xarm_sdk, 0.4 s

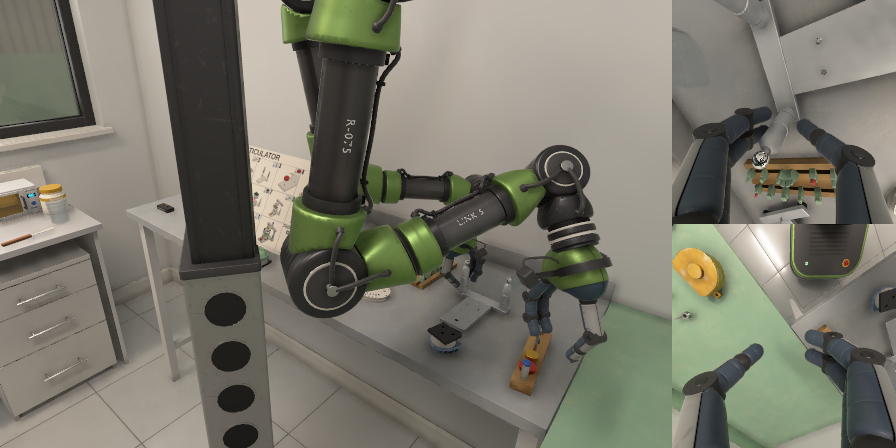R 351 -290 222, 0 0 -100, -8 100 0, 45, tips 0 -31 145, 12 30 147, -12 30 147. L 461 145 51, 26 4 -97, -95 -16 -26, 27, tips 0 23 146, 12 -21 146, -12 -22 146. Base. Camera -89 -716 639, 22 88 -41, 97 -24 0
right.set_servo_cartesian([350.9, -290.1, 222.3, -179.9, 0.0, -175.2])
right.set_gripper_position(300)
right.move_thumb(0.0, -31.4, 145.4)
right.move_index(11.5, 30.5, 146.7)
right.move_middle(-11.5, 30.1, 146.7)
left.set_servo_cartesian([460.8, 144.8, 50.7, -164.8, 0.1, -80.7])
left.set_gripper_position(183)
left.move_thumb(0.0, 22.6, 145.7)
left.move_index(11.5, -21.4, 146.4)
left.move_middle(-11.5, -21.9, 146.3)
base.move(0.0, 0.0, 0.0)

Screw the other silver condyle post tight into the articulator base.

right.set_servo_cartesian([350.8, -290.0, 222.4, -180.0, 0.0, -175.2])
right.set_gripper_position(298)
right.move_thumb(0.0, -31.0, 145.3)
right.move_index(11.5, 30.6, 146.6)
right.move_middle(-11.5, 30.2, 146.6)
left.set_servo_cartesian([462.6, 142.4, 51.3, -165.1, 0.1, -22.6])
left.move_thumb(0.0, 22.5, 145.7)
left.move_index(11.5, -21.5, 146.3)
left.move_middle(-11.5, -22.5, 146.3)
